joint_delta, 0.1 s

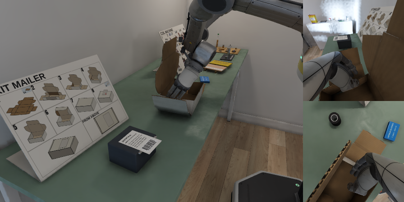R joints 93 57 -112 96 -63 39 -43, 604 -91 877, 12 83 -54, -3 -54 -84, 27, tips 15 29 134, 24 70 135, 6 73 136, -11 71 131. L joints 107 31 -117 97 -104 76 8, 622 110 866, 49 -14 -86, -7 -99 12, 14, tips 16 -35 134, 25 -65 136, 7 -66 135, -12 -66 132. Torso joints 660. Base. Camera 405 978 1282, 30 -84 -45, -94 -33 0

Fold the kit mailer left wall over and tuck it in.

R480498505493503491479515t500500500i505522501m502509501r497520504 L520626529549573433364502t500500500i499499500m500500500r500499500 T497 B500500500
